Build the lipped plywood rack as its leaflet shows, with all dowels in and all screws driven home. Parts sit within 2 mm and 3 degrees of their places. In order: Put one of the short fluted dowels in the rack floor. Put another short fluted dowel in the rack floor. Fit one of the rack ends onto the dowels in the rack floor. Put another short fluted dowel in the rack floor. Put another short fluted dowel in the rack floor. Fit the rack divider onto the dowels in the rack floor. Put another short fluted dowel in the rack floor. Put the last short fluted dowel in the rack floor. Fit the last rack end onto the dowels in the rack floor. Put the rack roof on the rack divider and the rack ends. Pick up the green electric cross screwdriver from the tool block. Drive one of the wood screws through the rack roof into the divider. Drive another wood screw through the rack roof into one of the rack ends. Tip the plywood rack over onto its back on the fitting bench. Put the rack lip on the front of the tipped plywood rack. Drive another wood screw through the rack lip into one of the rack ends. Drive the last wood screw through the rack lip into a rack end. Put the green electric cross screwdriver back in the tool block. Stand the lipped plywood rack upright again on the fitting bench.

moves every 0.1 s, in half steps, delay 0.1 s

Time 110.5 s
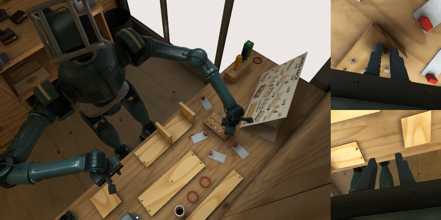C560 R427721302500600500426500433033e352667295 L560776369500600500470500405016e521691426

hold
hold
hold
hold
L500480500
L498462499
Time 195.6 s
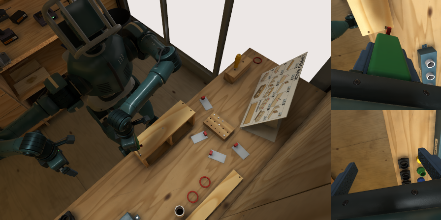C560 R385699311500600500569500428110e319679321 L448708331500600499523499403042e489654394

hold
L500512500
hold
hold
hold
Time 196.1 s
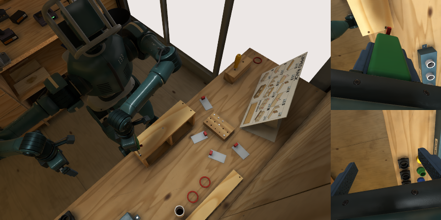C560 R385699311500600500569500428110e319679321 L448709331500600499523499403042e489654394

hold
L501512499
L501516499
L501518499
L500520500
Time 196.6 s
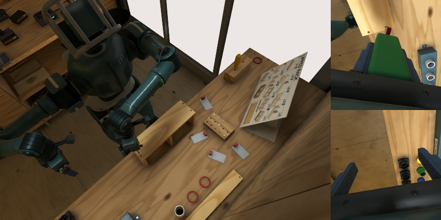C560 R385699311500600500569500428110e319679321 L448709331500600499523500403042e489654394

hold
L501520499
L501522499503502500500
hold
hold
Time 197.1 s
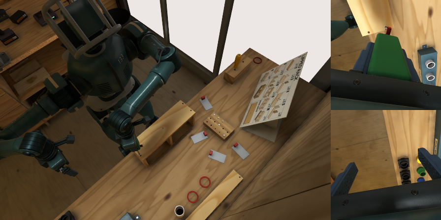C560 R385699311500600500569500428110e319679321 L448709331500600500524500403042e489654393

hold
L500520500
hold
hold
L500520500
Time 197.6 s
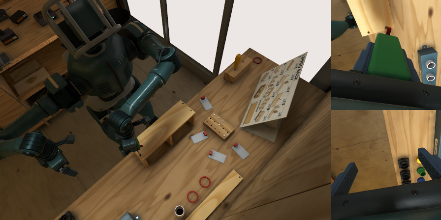C560 R385699311500600500569500428110e319679321 L448710331500600500524500403042e489654393

L500522500
L501524499
L501526499
L501528499
L500528500
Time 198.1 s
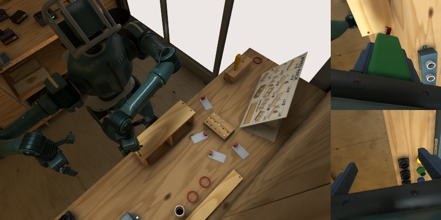C560 R385699311500600500569500428110e319679321 L448710331500600500524500403042e489655393

L500530500
hold
hold
L501530499
hold
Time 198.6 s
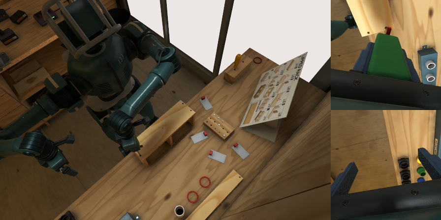C560 R385699311500600500569500428110e319679321 L448710331500600500524500403042e489655393

hold
L501530499
hold
hold
L500530500
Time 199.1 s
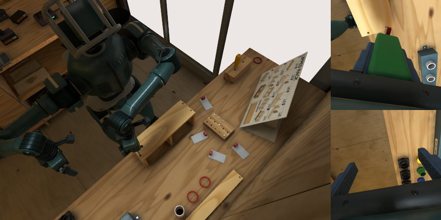C560 R385699311500600500569500428110e319679321 L448711331500600500524500403042e489655393

hold
hold
L501530499
hold
L501530499
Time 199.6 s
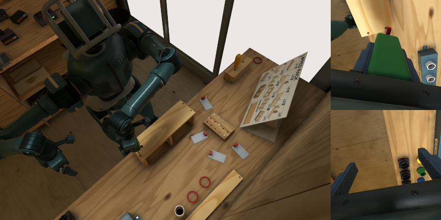C560 R385699311500600500569500428110e319679321 L448711331500600500524500403042e489655393

hold
L501530499
hold
L500530500
hold
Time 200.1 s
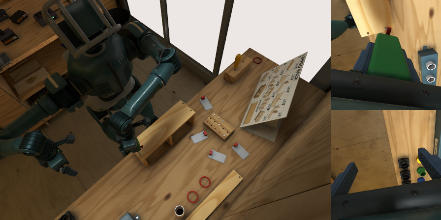C560 R385699311500600500569500428110e319679321 L448712331500600500524500403042e489655393

L501530499
hold
L501530499
hold
L500530500
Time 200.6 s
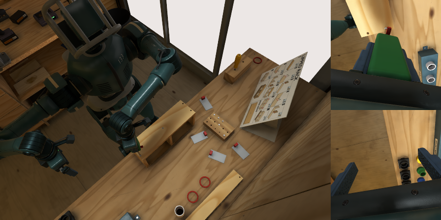C560 R385699311500600500569500428110e319679321 L448712331500600500524500403042e489656393

hold
hold
L501530499
hold
hold
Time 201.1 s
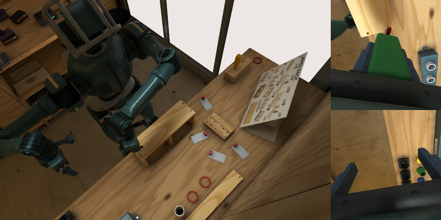C560 R385699311500600500569500428110e319679321 L448712331500600500525500403042e489656393

hold
L500530500
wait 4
L501532499
hold
hold
L500528500
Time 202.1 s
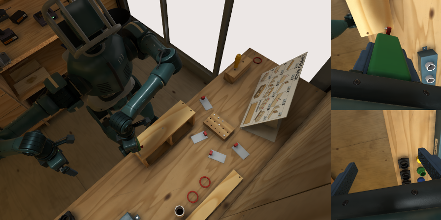C560 R385699311500600500569500428110e319679321 L448712331500600500525500403042e489656393

L500516500
L500502500
L500484500
L500468500
L500462503
L499468501
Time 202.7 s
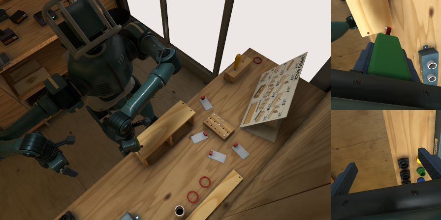C560 R386699311500600500569500428110e319679321 L448709331500600500523500403042e489654393

L500480500
hold
L500500500
hold
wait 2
L519500506500496500500
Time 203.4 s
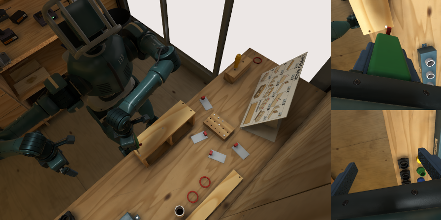C560 R386699311500600500569500428110e319679321 L448705331500600500523500403042e488653394

L541500511500490500500
L569502520499482501500
L587504527500476500500
L602504532500474500500
L607506534500472500500
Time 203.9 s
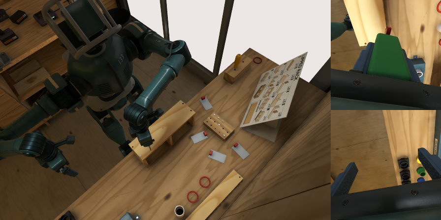C560 R386699311500600500569500428110e319679321 L464706336500600500537500407042e498653400

L609510539500470500500
L608516543500470500500e556504563
L605522546500470500500e552506565
L601528550500470500500e549512565
L598534553500470500500e546518568
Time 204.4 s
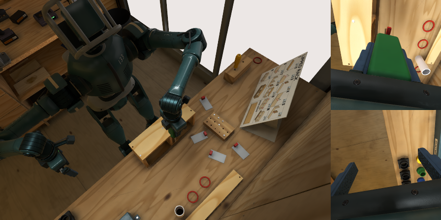C560 R386699311500600500569500428110e319679321 L493711347500600499561500421042e515654417

L595536556500470500500e542522566
L595536556500470500500e536522567
L595538556500472500500e531522564
L595538556500472500500e525522561
L595536556500470500500e520522557
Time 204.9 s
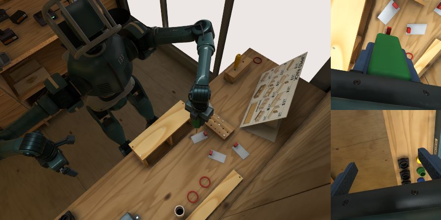C560 R386700311500600500569500428110e319679321 L522723363499600499582500443042e527662438

L595536556500470500500e517524552
L594536555500470500500e514524546
L585532549500474500500e510518539
L572528543500478500500
L553520531500484500500
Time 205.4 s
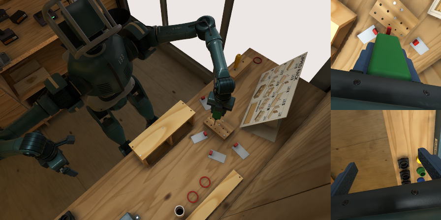C560 R386699311500600500569500428110e319679321 L544732376499600499593501464042e530667449

L536512520501488499500
L516504509
L504500504
L500498500
hold
L499500499
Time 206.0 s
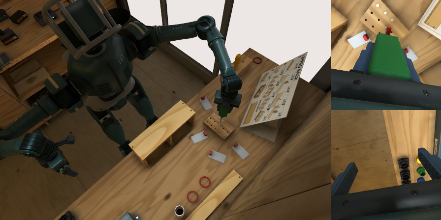C560 R386699311500600500569500428110e319679321 L550735380500600500596500471042e531669452

L499508499
L499516499
L499518499
L499516499
hold
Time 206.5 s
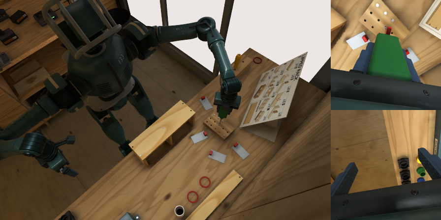C560 R386699311500600500569500428110e319679321 L550738380499600500596500471042e531670451

hold
hold
hold
L499502501
L500506503
L500510503
